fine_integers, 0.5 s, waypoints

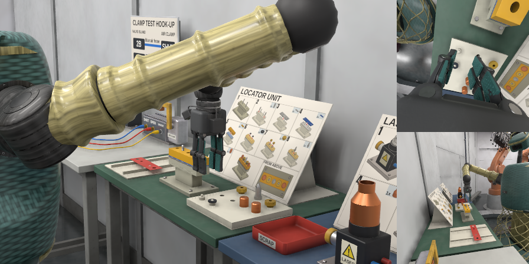R 581 -133 116, 0 1 -100, 98 -17 0, 37. Camera -411 -1201 520, 65 73 -21, 74 -67 0
58137,-13271,11647,-24030,-20147,-55,3747

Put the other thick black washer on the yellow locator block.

55954,-17410,9241,-24033,-20147,59,3747
